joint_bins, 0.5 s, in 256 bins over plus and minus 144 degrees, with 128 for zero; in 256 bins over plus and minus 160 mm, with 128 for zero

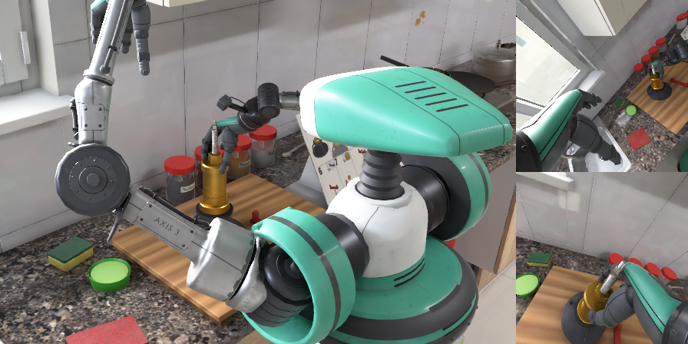R joints 96 54 -89 103 66 -62 74, 573 -158 259, 7 32 -95, 98 -22 -1, 59, tips 15 9 124, 24 82 125, 6 83 125, -10 41 61, -21 40 55. L joints 125 39 -55 81 91 -115 30, 403 182 633, 0 -1 -100, -96 29 0, 96, tips 15 12 123, 21 -106 124, 4 -106 125, -13 -107 122, -28 -104 102. Torso joints 342. Base. Camera -456 780 972, 61 -64 -47, -71 -70 4

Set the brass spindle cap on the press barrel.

129 114 127 124 119 99 169 118 129 127 128 128 129 129 128 129 129 128 129 125 127 128 125 128 128 128 128 128 128 128 255 128 128 128 128 128 128 128 128 128 128 128 128 128 128 128 128 128 128 128
